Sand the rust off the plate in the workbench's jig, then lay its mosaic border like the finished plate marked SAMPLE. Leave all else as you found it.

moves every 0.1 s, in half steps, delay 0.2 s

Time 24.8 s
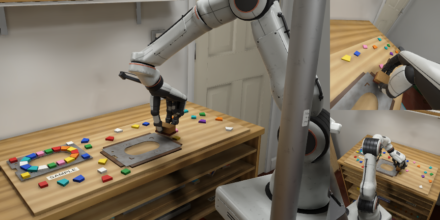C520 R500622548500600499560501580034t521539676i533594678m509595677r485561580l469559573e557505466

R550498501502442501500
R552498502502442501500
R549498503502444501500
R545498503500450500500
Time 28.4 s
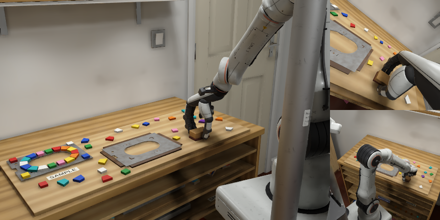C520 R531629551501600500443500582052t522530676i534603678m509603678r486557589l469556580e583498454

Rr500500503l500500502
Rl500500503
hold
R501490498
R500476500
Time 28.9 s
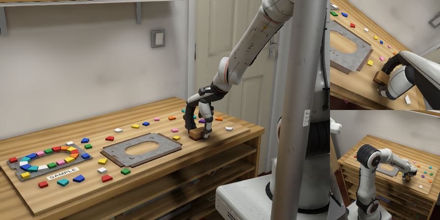C520 R531629551501600500443500582052t521530676i534603678m509603678r486557594l469556584e583498454

R500462500l501499500
R503452499
R503448499
R502452501
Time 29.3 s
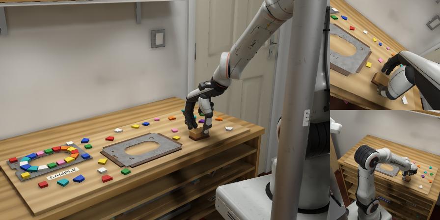C520 R531623551500600501443500582052t521530676i534603678m509603678r486557594l470555584e585497451

R500468500
R501482498
hold
R502496501
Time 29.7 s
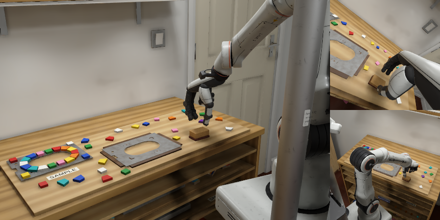C520 R531615551501600501443500582052t521530676i534603678m509603678r486557594l470555584e587497445

hold
hold
Rt500499500i500502500
Rt500492502i498511502m499490495
Rt500476503i495525503m498470475
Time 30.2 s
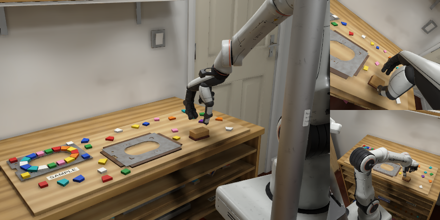C520 R531614551501600501443500582052t521530676i534603678m509603678r486557594l470555584e587497444

Rt501468501i492535499m499460446
Rt501469498i492530496m501475446
Rt500477496i493519495m502492460
Ri496508498
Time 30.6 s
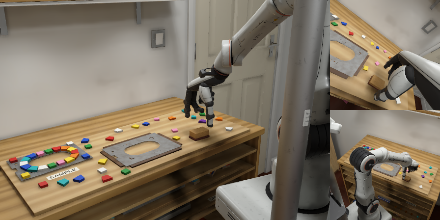C520 R531614551501600500443500582077t521502679i527636680m507564634r486557594l470555584e587497444

Rm501499492
hold
hold
hold
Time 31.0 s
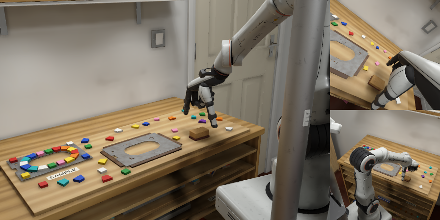C520 R531614551501600501443500582099t521484675i522649676m509562607r486557594l470555584e587497444

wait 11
R500498504502502501500t501501500i500494501
R498498511502506501500t500506502i500487502
R499500522500512500500t500511501i500484501
R499500534500518500500t500515501i500486500
R497500540500524500500t500512500i500488500
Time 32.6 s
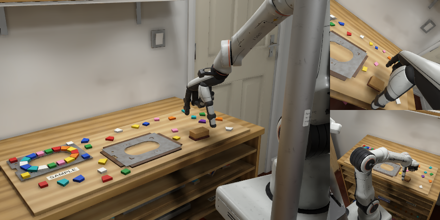C520 R531614552500600501445499583094t522486676i522641678m509562606r486557594l470555584e587497445

R495498544500528500500t500510500i500487500
R494498545500530500500t500511500i500487500
R496498546500530500500t500511500i500488494
R496500546503532499500t500510500i500488486
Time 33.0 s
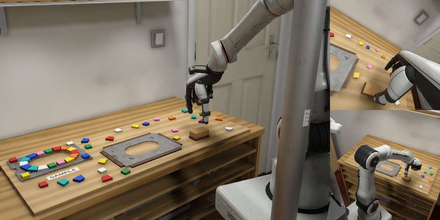C520 R530614562500600500462500593065t522504677i522620678m509562606r486557594l470555584e584497451

R497498549503536499500t500510499i502488480
R497498549503536499500t500509495i502490486
R497498549501534498500t500510489i502490494
R497498549501536498500t501509483i501496499
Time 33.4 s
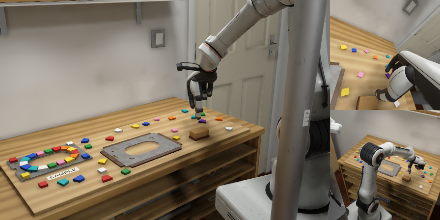C520 R528614572499600500487500599042t522519676i523601660m509562606r486557594l470555584e580499459

R496498546503536499500t501507485i501495500
R497498545503536499500t501509489
R497498545501536498500t502511495
R497498545501536498500t500502501i500496498m500500499
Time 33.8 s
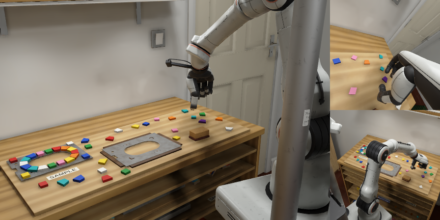C520 R527614582499600500513500599026t523531658i525594657m509562606r486557594l470555584e574501468

R495498544501536498500t499495500i499500499
R495498544501534498500t500499499
R496498546501534498500t501503498i500500501
R496498546501536498500t501510497i501493498m500500497r500500498l500501498
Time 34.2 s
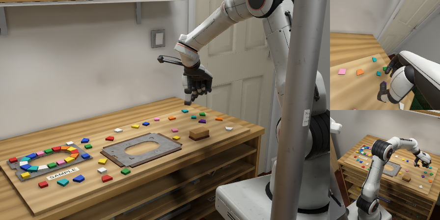C520 R526614592499600500540501592022t523533656i525591656m509562605r486557594l470555584e567506478

R496500546500536500500t501505500i500501500m499500500r499500500l500501500
R496500546502536501500l500500501
R497500549503534499500i499504501m500500502r500500501
R496500551501534498500
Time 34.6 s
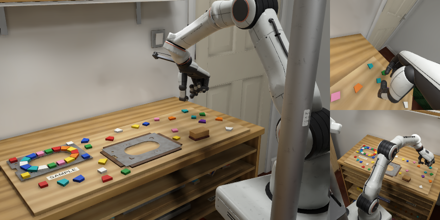C520 R525614602500600500560501580013t524541653i525589655m509562603r486557593l470556583e560514489

R496504551500534500500
R496510551500534500500
R497514545500530500500
R497518540500526500500
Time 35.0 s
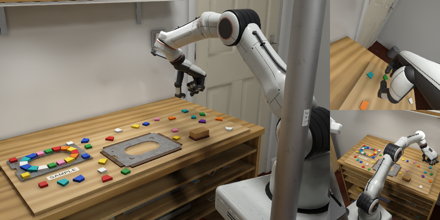C520 R524615614499600500581500558015t525541655i524593656m509561605r486557594l470555585e553527501

R499526534500522500500
R499538522500516500500
R500540512500508500500
R500534504
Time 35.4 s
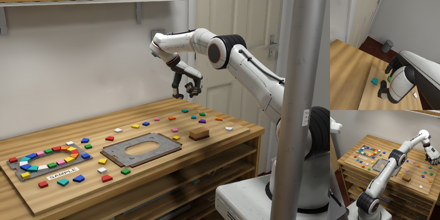C520 R523620622499600500591501541015t525541655i524593656m509561605r486557594l470555585e548547513

R502526501502500501500
R501526498
R501518498
R501514498
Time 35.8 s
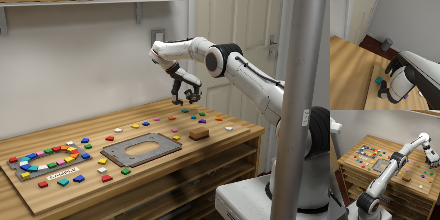C520 R523628623499600500592501539015t525541655i524593656m509561605r486557594l470555585e546554516

R501508498
hold
hold
R503498499
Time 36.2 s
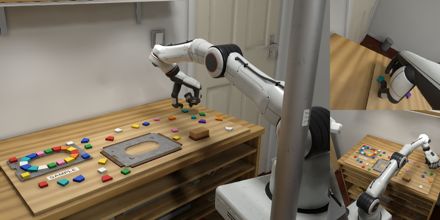C520 R523631623499600500592501539015t525541655i524593656m509561605r486557594l470555585e546555516

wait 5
R504496498
hold
hold
hold
R499506497501500498500
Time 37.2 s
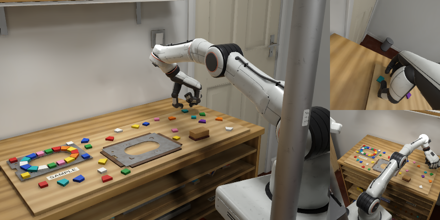C520 R523631623499600500592501539015t525541655i524593656m509561605r486557594l470555585e546554516

R499512497
R499514497
R501512498
R501508498
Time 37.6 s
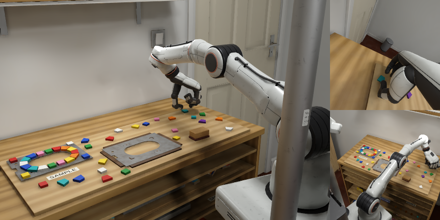C520 R523632623500600500592500539015t525541655i524593656m509561605r486557594l470555585e546555516

R501506498
hold
hold
hold
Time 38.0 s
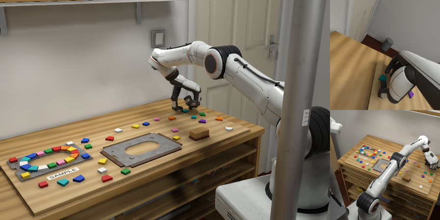C520 R523634623500600500592500539015t525541655i524593656m509561605r486557594l470555585e546556516

hold
R503500499
R503502499
R501504498
R501504498
R502504497
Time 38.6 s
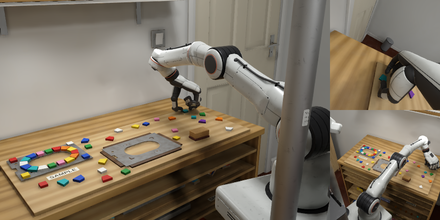C520 R523635623500600500592500539015t525541655i524593656m509561605r486557594l470555585e546556516

R504504498
R503502499
R501504498
R501498498i500500501
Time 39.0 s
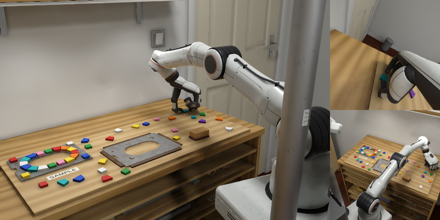C520 R523636623500600501592500539015t525541655i524593656m509561605r486557594l470555585e546556516

hold
hold
hold
hold
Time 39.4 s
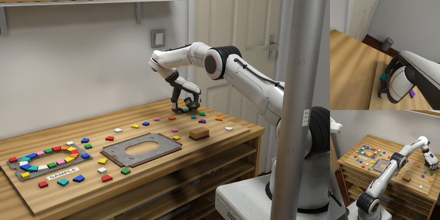C520 R523636623500600501592500539015t525541655i524592656m509561605r486557594l470555585e546556516

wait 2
R503502499t500503500i500497501
Rt500505500i501492500
R501502498i501495500
Rt500503500i501495500
Rt500498500i500499500
Rt500500499i500497499m500500499r500500499l501500499
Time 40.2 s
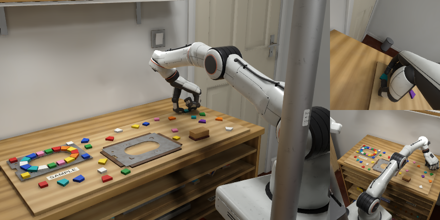C520 R523636624500600501592500539008t525545655i525588657m509561605r486557594l470555585e546556517

Rt501503498i501494498m500500495r500500496l501500496
Rt500506497i501493497
Rt500505498m500500495r500500496l501501496
Rt500507498i501493498m500500495r500500496l501501496
Rr500500496
Rm500500496r500501496l500501497
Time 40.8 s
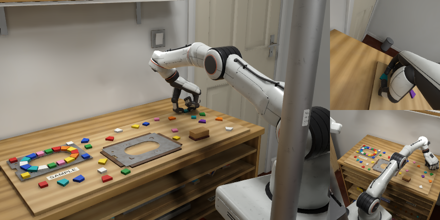C520 R523636623500600501592500539007t525545653i525585655m509562600r486557590l470556581e546556517

Rm500500496r500501496l500501497
hold
R501492498m500501496r499501496l500501497
R500480496
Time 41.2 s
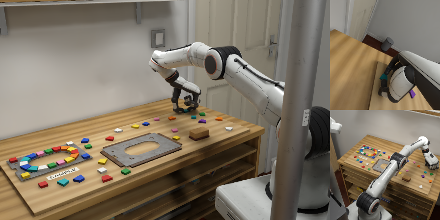C520 R523636623500600501592500539007t524545654i525585656m509562595r486557585l470557577e546556516

R498462487500498500500
R492452474500496500500m500502498r500502499l500501499
R482462452500490500500
R473480431500486500500
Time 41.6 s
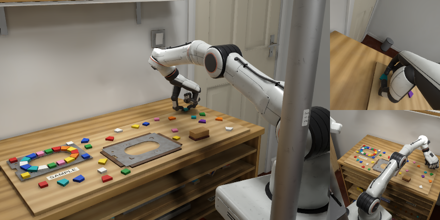C520 R522633622500600500592500540007t524545654i525585656m509563590r486558581l469558573e546554515

R468490416500482500500r499502499
R462494406498478499500
R458496401498476499500
R457500399498476499500
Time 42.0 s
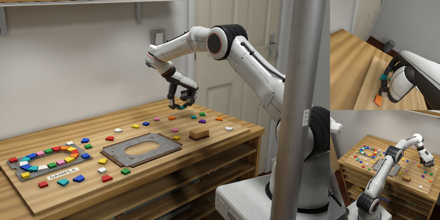C520 R517627609500600501587500549008t524545654i525585656m509565589r486560580l469559573e546536505

R459498400500474500500
R459498400497474501500
R459498400497474501500
R461498403497472501500
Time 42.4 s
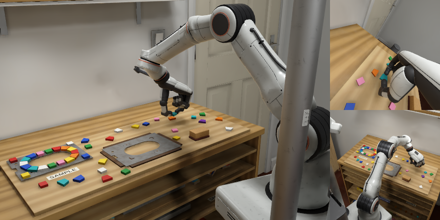C520 R507627588500600501576499565008t524545654i525585656m509565589r485561580l469559572e547522490

R461498401497472501500
R459496400497472501500
R458498401497472501500
R459498404499472502500
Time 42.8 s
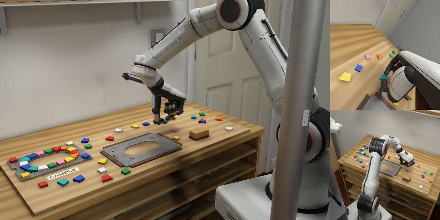C520 R499627569500600501563499577008t524545654i525585656m509565589r485561580l469559572e549513477

R460498402499472502500
R461498401497474501500
R459498400497474501500
R458498401497476501500
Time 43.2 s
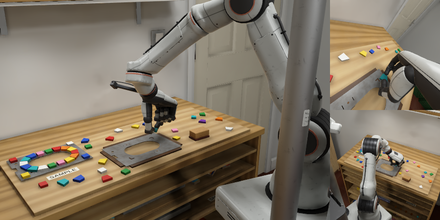C520 R488627545500600501543499590008t524545654i525585656m509565589r485561580l469559572e552507466

R459498404497476501500
R458498401497476501500
R463504413497480501500
R473512436497486501500
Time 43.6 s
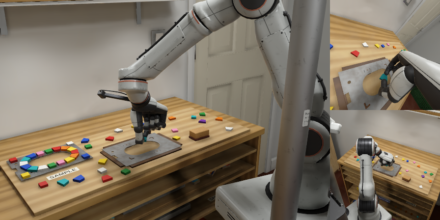C520 R479627524500600501526499597008t524545654i525585656m509565589r485561580l469559572e554505458

R484518463497492501500
R493516484497496501500
R498510496
R500504500
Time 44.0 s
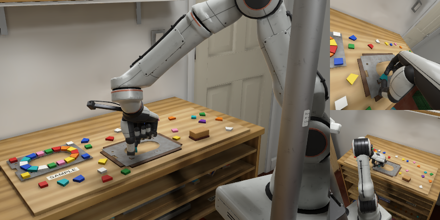C520 R472630509500600501515499599008t524545654i525585656m509565589r485561580l469559572e553505453

hold
hold
hold
Rt502506498
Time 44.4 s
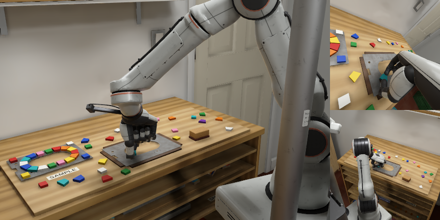C520 R472632508500600500514500599008t524545654i525585656m509565589r485561580l469559572e552505453

hold
hold
hold
Rt500508498i501492497
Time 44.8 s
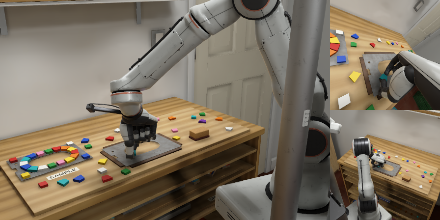C520 R472632509500600500514500599008t525545654i525585656m509565589r485561580l469559572e552505453

hold
hold
hold
R502502501499496502500
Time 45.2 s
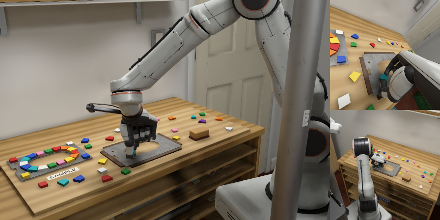C520 R472632509500600500514500599008t525545655i525584657m509565589r485561580l469559572e552505453

R501506503499494502500
R502510504
R502512501500498500500
R503510499
R503506499t501506497i501494497
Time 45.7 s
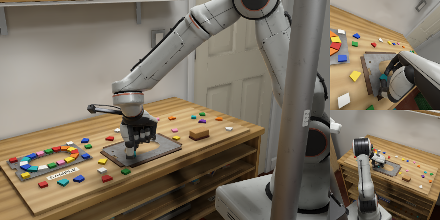C520 R471633509500600500511500599008t525545655i525584657m509565589r485561580l469559572e552505454

Rt500502499i500498499
Rt500499500i500501500
Rt500499500
Rt500498500i500502500
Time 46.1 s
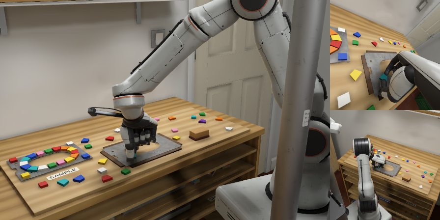C520 R471635509500600500511500599009t525545655i525585657m509565589r485561580l469559572e551505454

Rt500497500i500502500
Rt500494501i499507500m500499503r500499502l500499502
Rt500496500i499507500m500499508r500500505l500500504
Rt499500500m500499508r500498505l500499505
Ri500501499m500500509r501495506l501497508
Ri500499500m500499508r500497506
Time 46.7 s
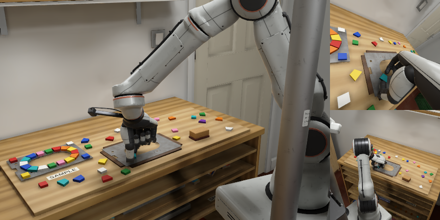C520 R471635509500600500511500599018t525539655i524593657m509563594r486560583l468559575e551505454

Rt500501499i500499500m500499507r500498505l501499503
Rm500500503l501500502
Rm500500502r500500503l501500502
hold
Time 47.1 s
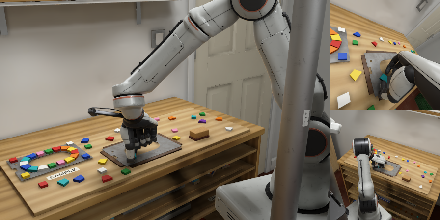C520 R471635509500600500511500599015t524541655i524593657m509562604r486556590l469556582e551505454

R502496501r500501502
R502490501
R503480502
R513468510500494500500r500500501
R524460523500486500500
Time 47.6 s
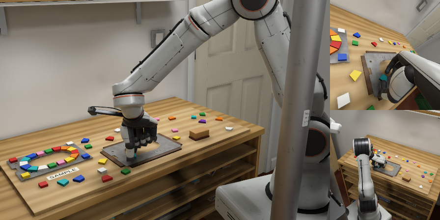C520 R471634509500600500511500599015t524541654i524593657m509562605r486557593l470556584e551505454

R547472546500474500500
R565488563500462500500
R577496575502454501500
R575498574502452501500
